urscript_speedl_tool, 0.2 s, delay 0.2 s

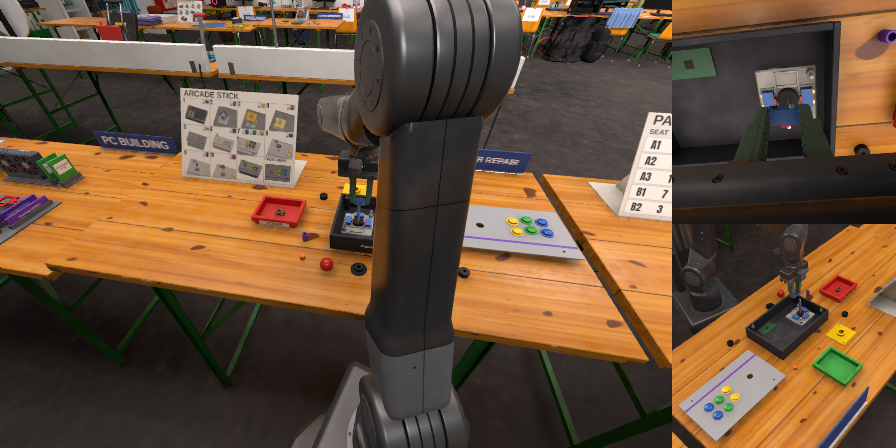R 63 439 590, 0 100 1, -98 0 19, 27. Base. Camera 568, 0 67 75, 100 0 0

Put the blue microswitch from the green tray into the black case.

speedl(in_tool([0.000, 0.000, 0.082, 0.00, 0.00, 0.00]), a=5)
rq_move(214)
set_base([0.000, 0.000, 0.00])
